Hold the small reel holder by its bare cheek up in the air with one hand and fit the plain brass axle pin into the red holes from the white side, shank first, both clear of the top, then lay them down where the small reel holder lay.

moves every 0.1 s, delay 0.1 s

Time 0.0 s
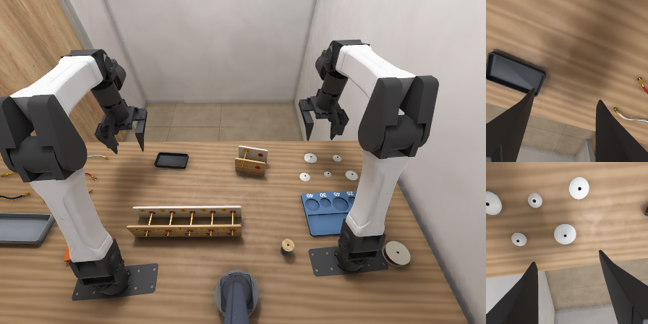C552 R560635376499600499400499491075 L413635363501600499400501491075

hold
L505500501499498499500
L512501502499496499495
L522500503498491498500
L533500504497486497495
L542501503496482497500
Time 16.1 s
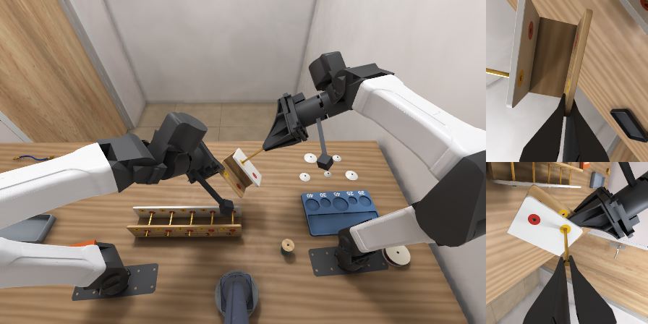C552 R512606342418557500445421473008 L486622339534566567422560481005

R511491506
R513490504500500499500
R517495500501500499500
R519502494
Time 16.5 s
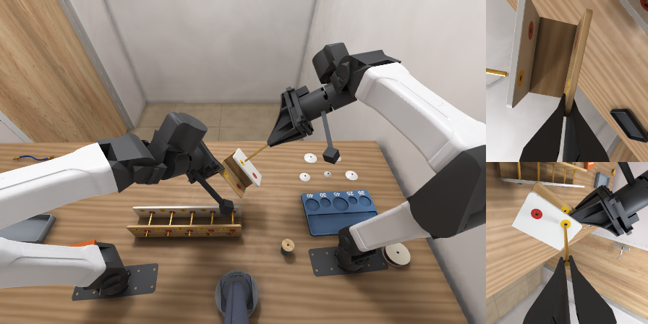C552 R515604342419559500443422473008 L487622339534566567422560481005

R522511490503499498500
R523519487503500497500
R515519487502499497500
R504516491
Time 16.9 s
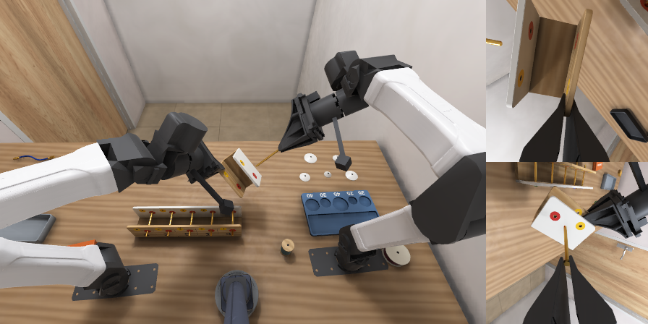C552 R522608340421561501441425471008 L487622339534566567422560481005

R498510495501500499500
R497507498
hold
R498502498
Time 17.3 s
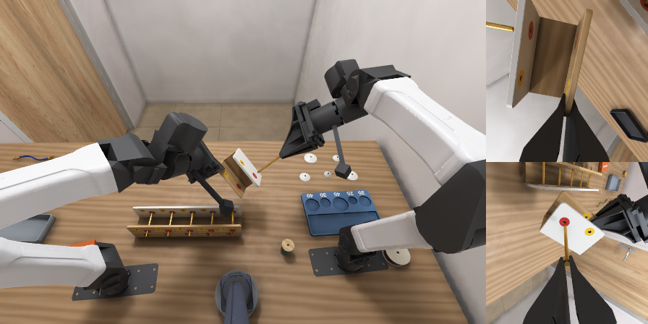C552 R522611339421562501441425470008 L486622339534566567422560481005

hold
hold
R500500500499501500500 L505494505503501498500
R500498500498502500500 L507492507504502498500
R500498500498502500500 L509490508505502497500
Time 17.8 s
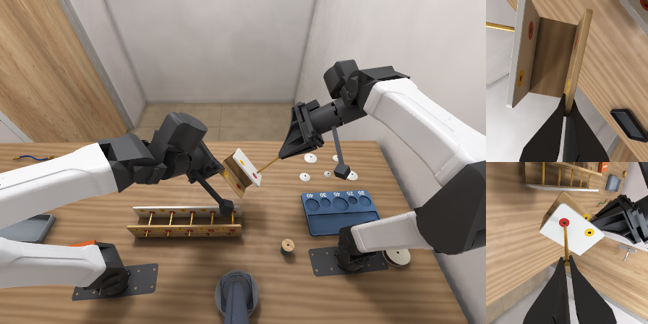C552 R522611339421562502441425470008 L487622339534565567422560481005

L509488508505501496500
L509487508
L509487508504500495500
R500499500500500500500 L509487507503499494500
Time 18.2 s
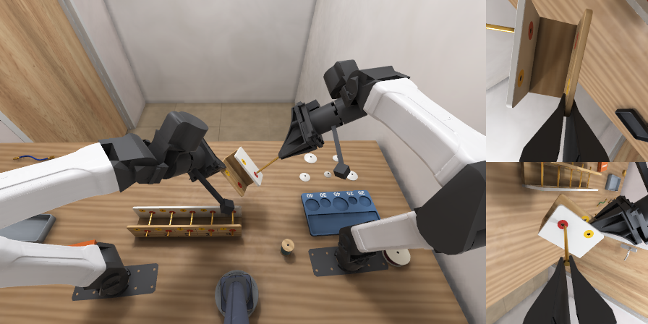C552 R521611339421562502440425472008 L487621340535564568422560484005

R499500500501499500500 L509485507503499493500
R499501500503499500500 L507487506504500495500
R498503500503499499500 L506488505504502497500
R497503499501500499500 L506488505504501496500
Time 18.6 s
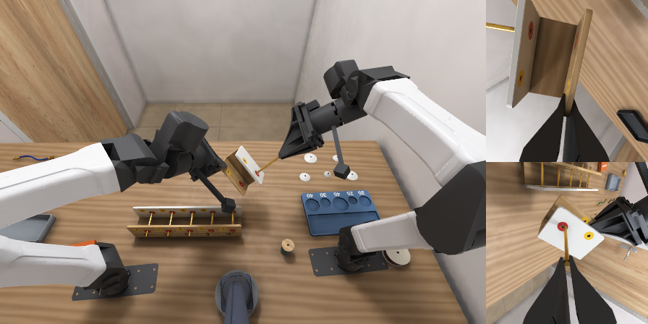C552 R521611339421562502440425471008 L488621340536563569423561484005

R496502497497502500500 L507487505502499494500
L507487505502498493500
hold
hold
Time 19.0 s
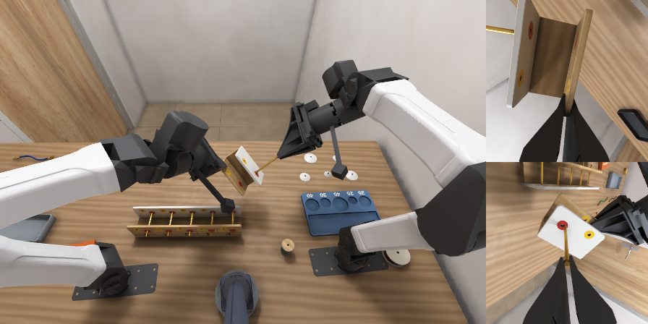C552 R521612339422562502440425473008 L488621340536563569422561485005

R499500499500500500500 L502495502500499497500
R500500501 L498501498498499501500
L498502498
L500500500499499500500
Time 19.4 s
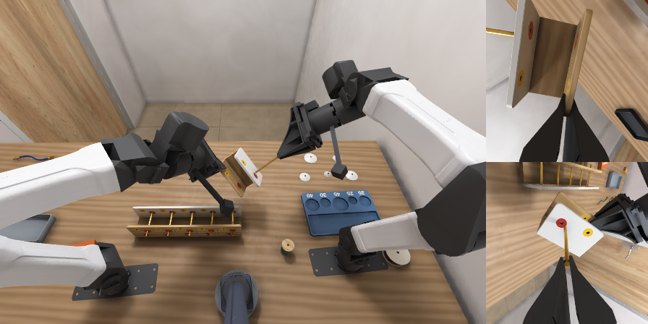C552 R521612339422562503440425473008 L486623339534566567420558483005

hold
hold
R500500501502499500500 L502497502498496496500
R500501501504497500500 L501499500496494495500
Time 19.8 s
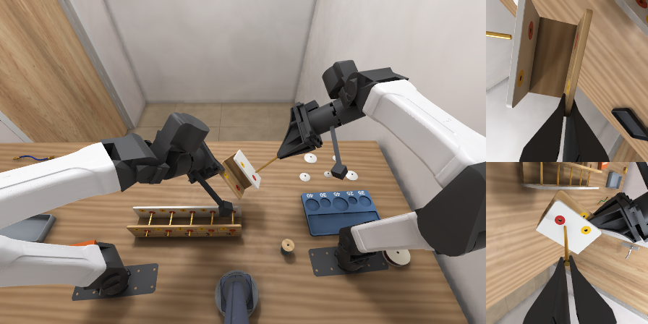C552 R521612339422562503440425473008 L486623339533567567420557483005

R501501502505497500500 L502499500495492494500
R501501502505497500500 L503497502495492493500
R500500501504497500500 L506492505498493492500
R500500501 L510486508502496491500
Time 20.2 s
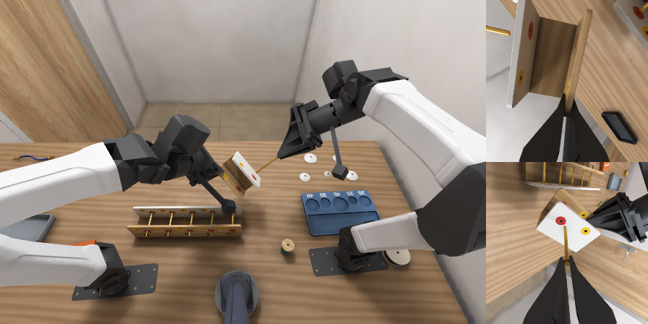C552 R521612339422562503441426468008 L486625338531570565424559473005

L510485508
L510485508504499493500
L509486508
R500500501 L510485508504499493500
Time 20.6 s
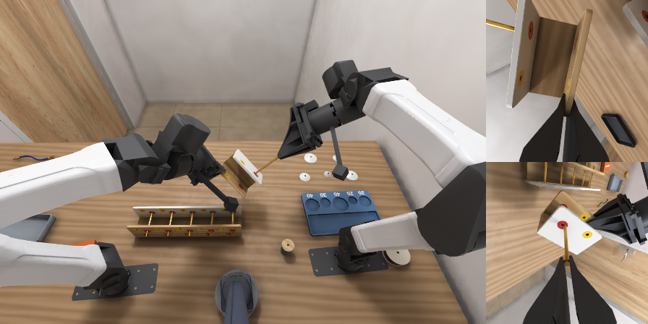C552 R521612339422562503441427467008 L487623339532568566427562472005

R499501501503499500500 L508487507504500495500
R498502499503498499500 L506488506504502497500
R497502499501500499500 L506488505503501496500
R496502498498502500500 L507487506503499494500
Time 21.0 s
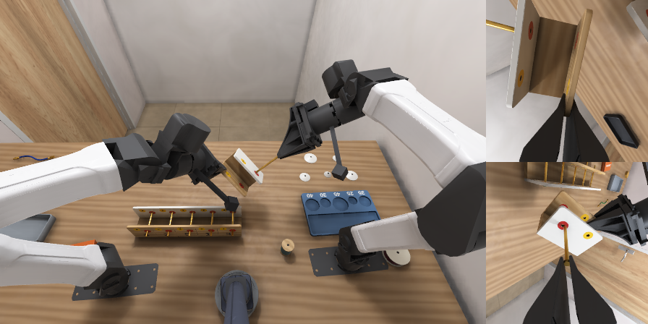C552 R521612339422562503441427466008 L487623340533567566426562473005

R497501498 L507487506502498494500
hold
hold
R502498501 L506489505502499495500
R505496504499499501500 L505492504502499496500
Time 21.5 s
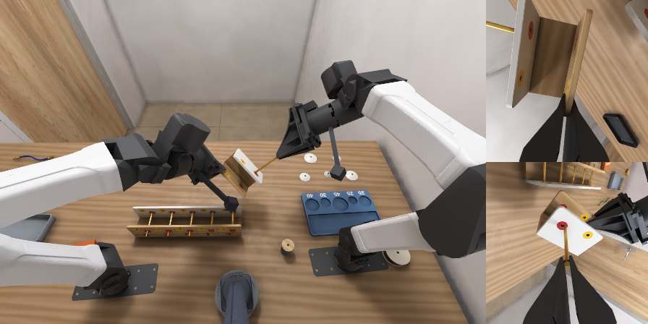C552 R520613339422562503440427468008 L487623339532568566426562472005

R507495508497497500500 L504492503
R505495510496494500500
R501497507496493500500
R497499502497493500500
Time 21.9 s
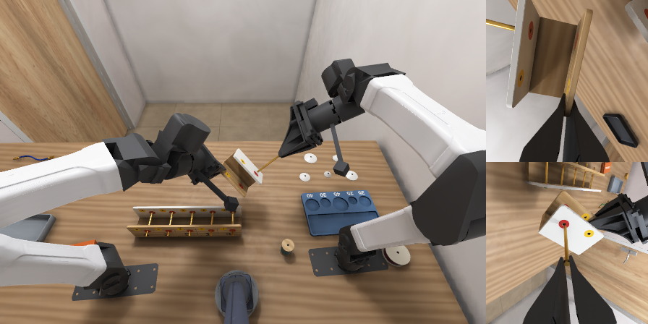C552 R522612341422563499440426468008 L487623339532568566426562473005

R496500499
R497501499500499500500
R497501499
R498501500501500500500
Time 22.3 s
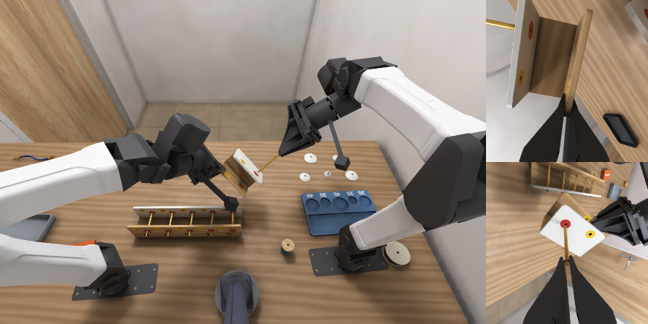C552 R522612341423564494441426467008 L487623339532568566426562473005

hold
R499501498
L504492503501499496500
R499500499498501500500 L504494503500497495500
R498499500497502500500 L503495502498495494500
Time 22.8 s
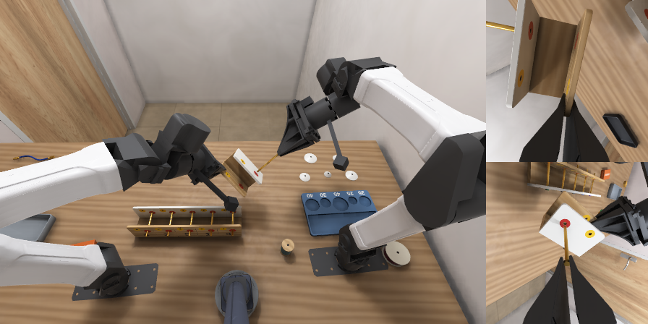C552 R521613341423563494442426467008 L487623339532568566426562472005

L503495503498495494500
hold
R499500500499501500500
hold
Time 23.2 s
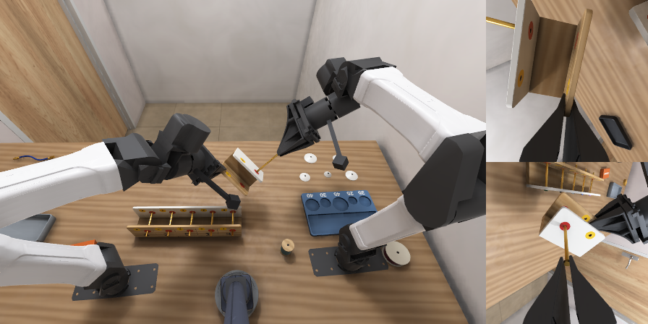C552 R521612341423563494441425469008 L487623339532568566430563468005

hold
R499501500501499500500 L504493504502500497500
L506491505504501497500
L507490505504501496500
L508489506
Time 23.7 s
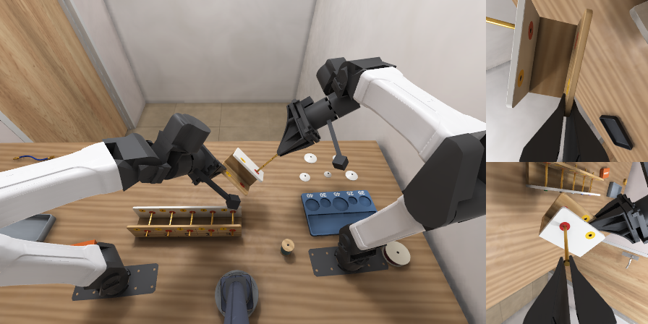C552 R521612341423563494441425470008 L488623340532568566429564469005

R499501500501499500500 L507489506503499495500
L507489506503499494500
R498502499502499500500 L507489506504500495500
R497503497 L507490505504502497500
R497503497500500499500 L506491505503500496500
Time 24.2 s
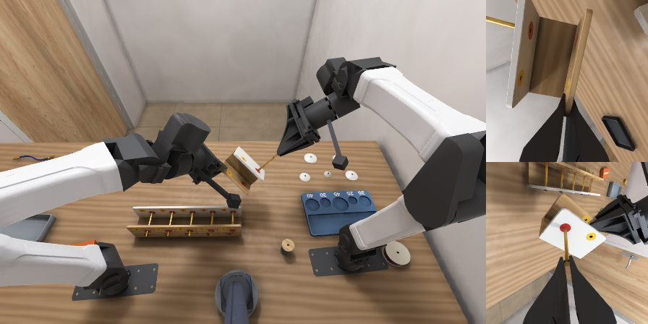C552 R521612341423563494441425469008 L488622340533567567430565470005

R497502497498502499500 L507490505502498494500
hold
hold
hold
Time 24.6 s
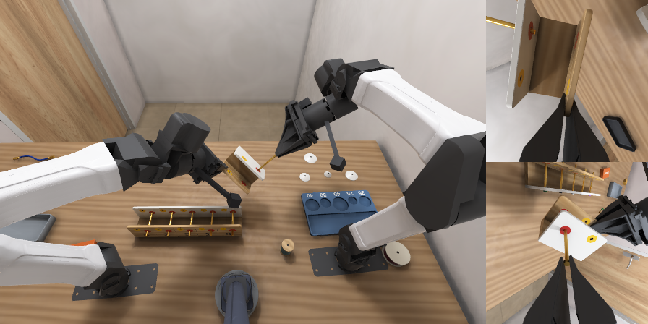C552 R520613341423563494441425471008 L488622340533567567431565470005

R498501500498497498500
R496502501497494496500
R491506498
R487510494499498498500
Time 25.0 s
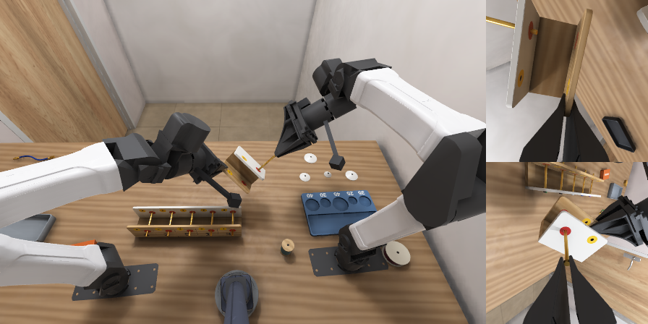C552 R519613341424564492440426470008 L488622340533567567431565469005

R484514492
R482516491
R485513492
R489509494
